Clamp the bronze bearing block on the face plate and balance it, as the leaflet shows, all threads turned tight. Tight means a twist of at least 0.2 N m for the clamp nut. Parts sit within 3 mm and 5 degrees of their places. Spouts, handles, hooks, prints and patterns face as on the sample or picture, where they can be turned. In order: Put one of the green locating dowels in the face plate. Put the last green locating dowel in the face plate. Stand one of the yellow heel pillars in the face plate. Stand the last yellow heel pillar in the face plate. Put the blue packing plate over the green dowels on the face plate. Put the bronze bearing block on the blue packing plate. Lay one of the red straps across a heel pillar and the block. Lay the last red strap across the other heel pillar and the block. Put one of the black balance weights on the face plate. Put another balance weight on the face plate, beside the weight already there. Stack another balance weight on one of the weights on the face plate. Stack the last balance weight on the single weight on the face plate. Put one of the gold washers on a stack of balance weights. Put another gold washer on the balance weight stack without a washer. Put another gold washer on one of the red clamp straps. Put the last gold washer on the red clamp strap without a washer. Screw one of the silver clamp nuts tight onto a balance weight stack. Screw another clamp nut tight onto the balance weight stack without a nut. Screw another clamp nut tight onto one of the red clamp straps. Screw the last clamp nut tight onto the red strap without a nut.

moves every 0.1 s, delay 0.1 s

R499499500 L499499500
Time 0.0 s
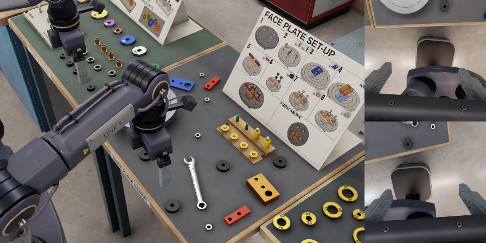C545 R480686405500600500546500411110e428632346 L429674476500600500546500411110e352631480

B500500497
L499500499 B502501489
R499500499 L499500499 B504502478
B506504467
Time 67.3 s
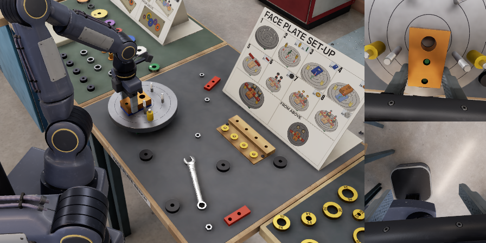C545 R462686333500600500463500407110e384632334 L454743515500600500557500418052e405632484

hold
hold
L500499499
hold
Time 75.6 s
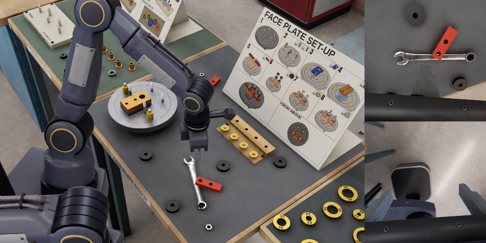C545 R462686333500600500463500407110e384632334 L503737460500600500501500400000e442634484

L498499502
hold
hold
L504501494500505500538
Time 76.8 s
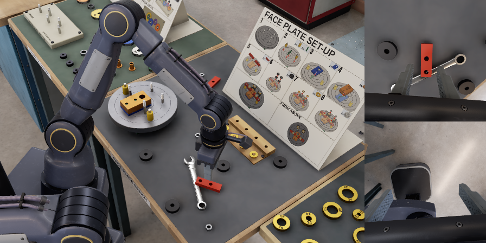C545 R462686333500600500463500407110e383632334 L517745445499600500457500410038e462641478

hold
hold
hold
L501507500500496500500
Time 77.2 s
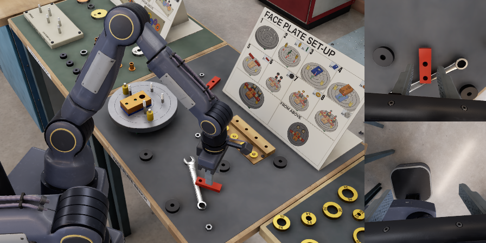C545 R462686333500600500463500407110e383632334 L517748445500600500456500410038e464642478

L502515499500493500500
L501521499500493500500
L500522500500495500500
L499518500500497500500
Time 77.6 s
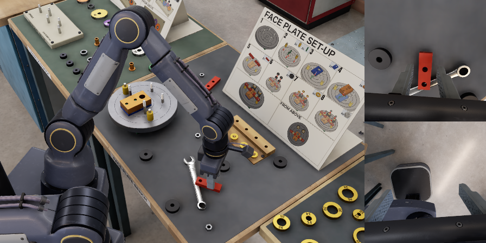C545 R462686333500600500463500407110e383632334 L518755444500600500463500407038e469645476

L499513500
L499506500
hold
hold
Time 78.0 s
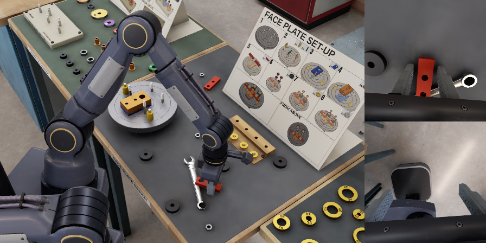C545 R462686333500600500463500407110e383632334 L518760444500600500465500406038e471646475

L499499500500500500462
hold
hold
hold
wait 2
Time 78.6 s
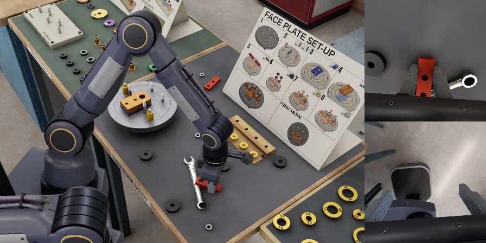C545 R462686333500600500463500407110e383632334 L518760444500600500465500406024e471646475

hold
hold
L498488501
L496475504500501500500
L488464514500503500500
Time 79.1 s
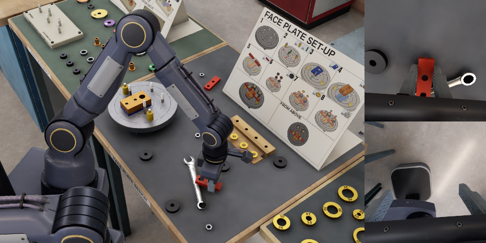C545 R462686333500600500463500407110e383632334 L518757445500600500465500406023e470645476

L479459526500505500500
L471465537500507500500
L466475543500509500500
L464480546500510500500
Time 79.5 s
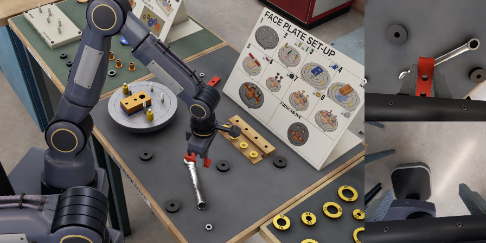C545 R462686333500600500463500407110e383632334 L507741459501600500455500411023e448636483

L463481547500510500500
L462481548500510501500
L462480547501510501500
L463480546501510500500
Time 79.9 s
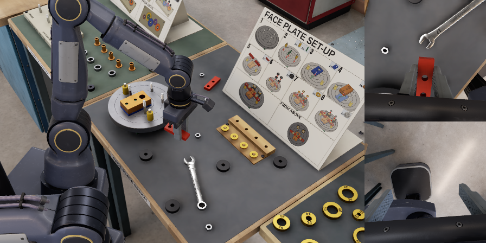C545 R462686333500600500463500407110e384632334 L493734477500600499444499417023e431632485

L463481546501510500500
L462481548500510500500
L463481547500510501500
L463480548501510501500
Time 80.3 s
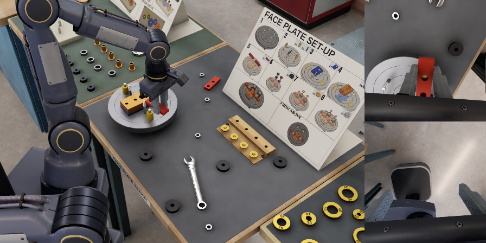C545 R462686333500600500463500407110e384632334 L476725499501600499432500427023e410630479

L463480547501510500500
L463480548501510500500
L464484546501510501500e493500493
L470494539501508501500
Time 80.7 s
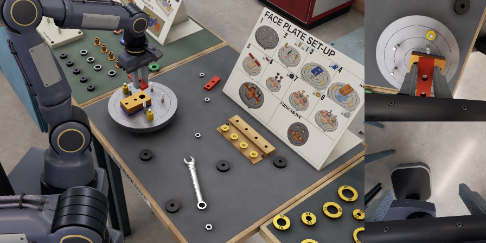C545 R462686333500600500463500407110e384632334 L463719516501600499423500436023e402631476

L476506531500506501500
L485517520500504500500
L493523510501503500500
L497525504
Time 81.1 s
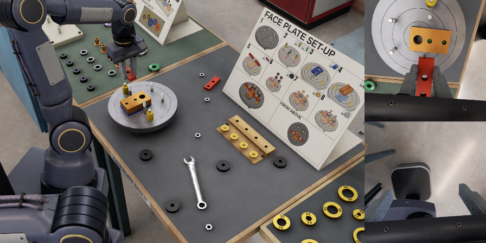C545 R462686333500600500463500407110e384632334 L454722527501600499418500443023e404630476

L499522501
L499512500
L499504500
hold
